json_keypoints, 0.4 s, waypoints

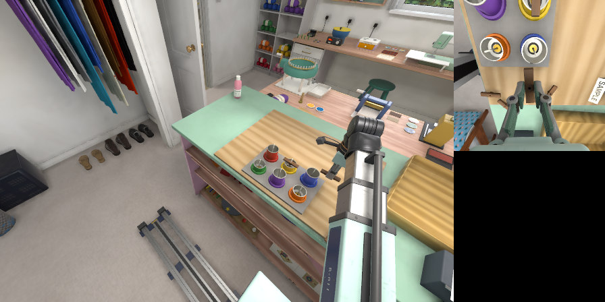R 592 206 149, 0 0 -100, 100 4 0, 18. Base. Camera 13 224 724, 49 47 -74, 69 -73 0
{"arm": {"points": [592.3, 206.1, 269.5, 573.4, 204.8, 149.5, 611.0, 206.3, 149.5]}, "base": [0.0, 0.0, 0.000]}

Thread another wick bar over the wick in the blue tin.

{"arm": {"points": [603.2, 263.9, 271.6, 588.7, 264.0, 151.6, 618.5, 263.7, 151.7]}, "base": [0.0, -0.1, 0.000]}
